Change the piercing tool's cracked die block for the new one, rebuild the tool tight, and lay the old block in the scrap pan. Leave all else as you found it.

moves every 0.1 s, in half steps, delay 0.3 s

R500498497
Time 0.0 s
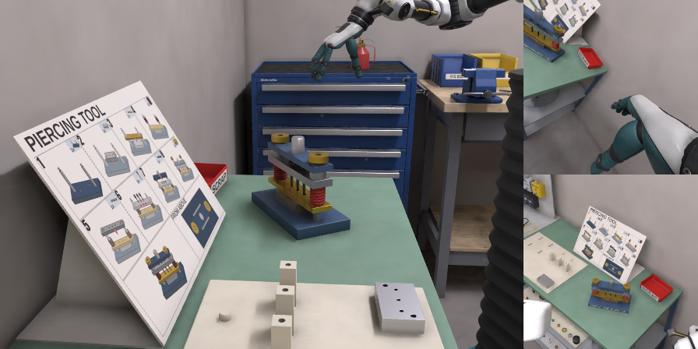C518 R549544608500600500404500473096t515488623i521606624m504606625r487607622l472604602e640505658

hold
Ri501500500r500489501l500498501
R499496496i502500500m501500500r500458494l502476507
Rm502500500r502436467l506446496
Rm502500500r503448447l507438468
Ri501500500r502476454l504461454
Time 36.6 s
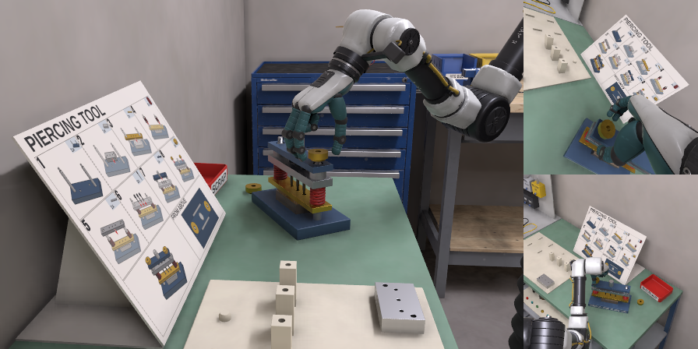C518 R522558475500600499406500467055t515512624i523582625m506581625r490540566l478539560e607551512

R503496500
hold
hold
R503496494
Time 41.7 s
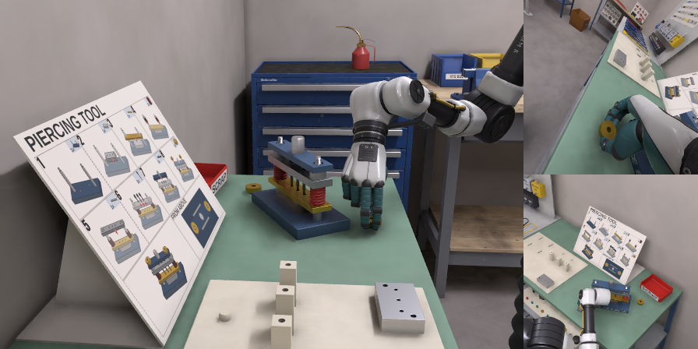C518 R547592478501600500473500404026t516526624i524568625m506566625r490542556l478542551e620558538

Rt500502500i500499500m500499500r500501500
Rt500498500i500502500m500502500r500499500
R501494499t500496500i500504500m500504500r500499500
R501474499t500493500i500508500m500509500r500499501l500499501
R499448499t500489500i500512500m500513500r500498503l501497503
R493424496t500492500i500508500m500510500r500499506l500499504
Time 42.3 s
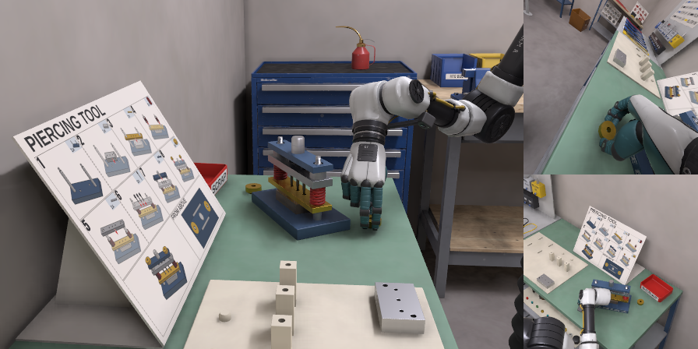C518 R547592478500600500473500404030t515523624i524569625m506568625r490542556l478542551e620558538

R487408493500502500500l501498504
R477406489500514500500m501501500r500500503l501499505
R469414486500526500500r500500502l501499504
R459418484500532500500r500500502l500500503
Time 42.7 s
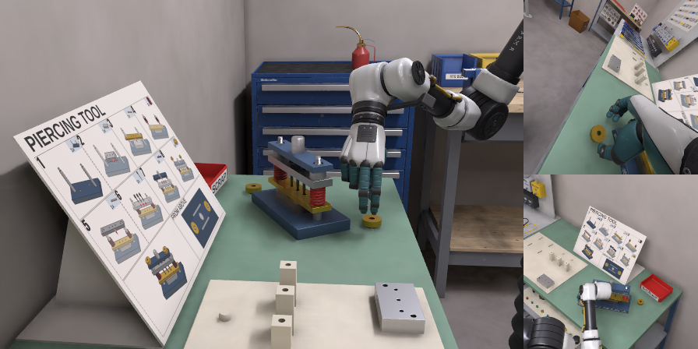C518 R546580478500600500473500404051t515514624i524580625m506580625r490540560l478540554e617556539

R451418487500536500500r500500502l500500502
R451432498500536500500r500500502
R455450511501534501500r500500502
R457466522501534501500
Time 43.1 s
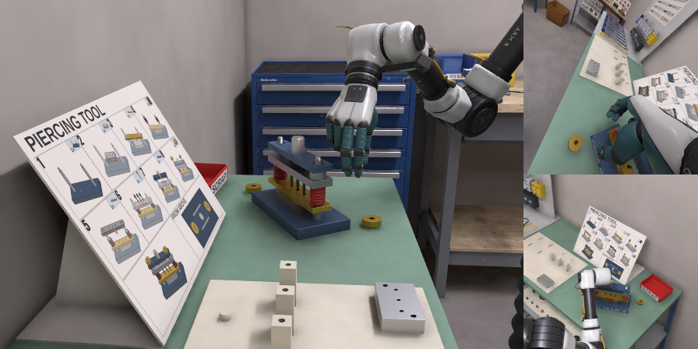C518 R538562475500600500455500411052t515513624i524580625m507581625r490540564l478539558e608553534

R462478527500534500500
R463486534500536500500
R463492539501536501500
R460494542501538501500
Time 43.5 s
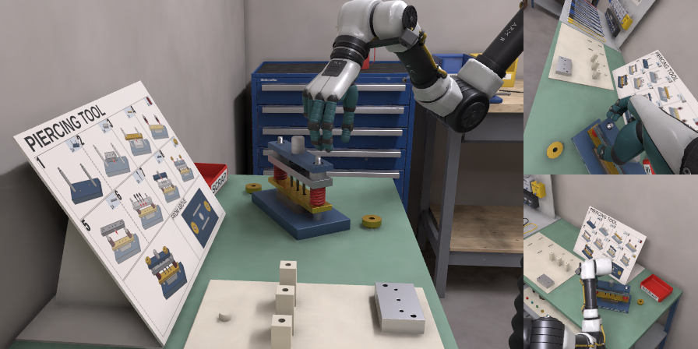C518 R528553478500600500434500425052t515513624i524580625m507581625r490540566l478539559e601549528

R461496544501536501500
R464496541501534501500
R470496535501530501500
R484496521500518500500
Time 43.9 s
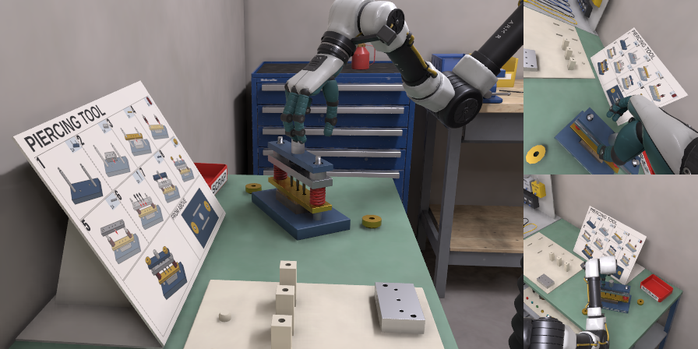C518 R519552487501600500416500445052t515513624i524580625m507581625r490540566l478539559e599547531

hold
hold
hold
hold
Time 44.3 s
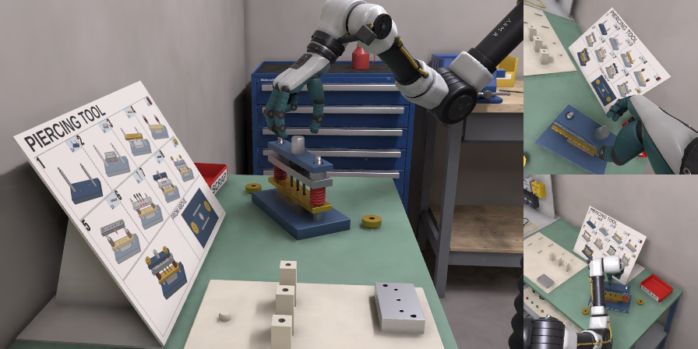C518 R514552493501600500408501461052t515513624i524580625m507581625r490540566l478539559e597545533

hold
R504496499
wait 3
R504520499
R504544499500500503500
R503554500
R501546499
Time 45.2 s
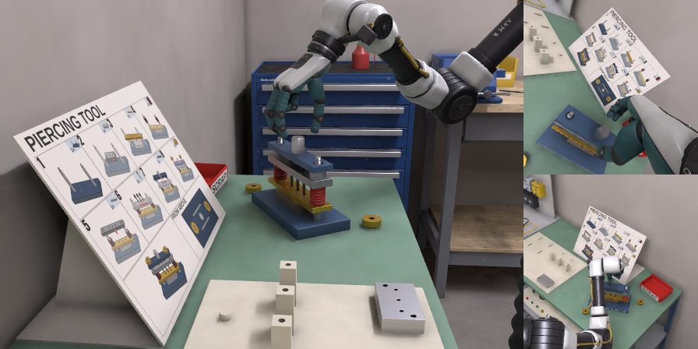C518 R514552493501600500408500460052t515513624i524580625m507581625r490540566l478539559e597545533

R501526499
hold
hold
R503496500
